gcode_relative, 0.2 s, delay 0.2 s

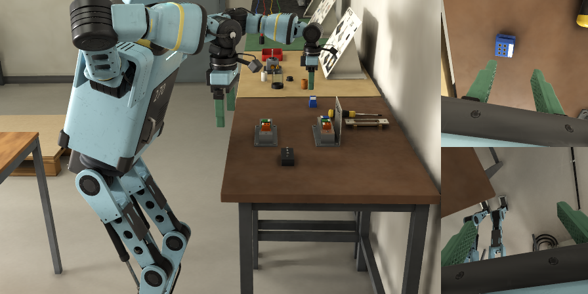R 381 -322 278, 0 0 -100, 0 -100 0, 110. L 533 530 99, -1 0 -100, 7 -100 0, 48. Base. Camera 681 -1599 758, -22 89 -40, 97 23 -3

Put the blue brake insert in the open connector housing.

T2 G91 G1 X0.7 Y2.2 Z-2.1 A0.1 B-0.2 C0.4 S47.9
